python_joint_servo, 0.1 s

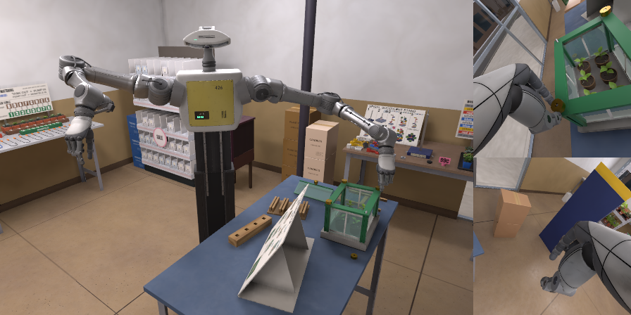R joints 51 109 -60 136 59 -54 72, 521 -451 441, 0 0 -100, 98 -21 0, 21, tips 14 24 134, 17 77 136, 7 47 80, -11 43 71. L joints -21 74 11 81 105 -49 -49, 392 746 183, 1 2 -100, -95 32 0, 5, tips 17 -38 133, 16 -69 136, 7 -49 68, -11 -46 60. Torso joints 899. Base. Camera 1613 -1 851, -93 7 -37, 9 100 -2
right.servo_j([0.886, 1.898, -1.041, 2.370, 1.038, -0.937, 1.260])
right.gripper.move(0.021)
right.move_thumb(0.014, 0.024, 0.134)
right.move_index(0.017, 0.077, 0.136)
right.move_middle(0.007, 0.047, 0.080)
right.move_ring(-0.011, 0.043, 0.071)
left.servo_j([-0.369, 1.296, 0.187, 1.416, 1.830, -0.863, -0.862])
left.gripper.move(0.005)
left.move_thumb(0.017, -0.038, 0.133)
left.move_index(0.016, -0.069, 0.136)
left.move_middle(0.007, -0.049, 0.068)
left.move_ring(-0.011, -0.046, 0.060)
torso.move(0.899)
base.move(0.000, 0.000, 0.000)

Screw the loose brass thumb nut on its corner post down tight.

right.servo_j([0.883, 1.905, -1.044, 2.368, 1.039, -0.927, 1.257])
right.move_index(0.016, 0.077, 0.135)
left.servo_j([-0.152, 1.264, 0.142, 1.192, 1.924, -1.248, -1.336])
left.gripper.move(0.000)
left.move_thumb(0.017, -0.049, 0.130)
left.move_index(0.020, -0.045, 0.128)
left.move_ring(-0.011, -0.046, 0.061)
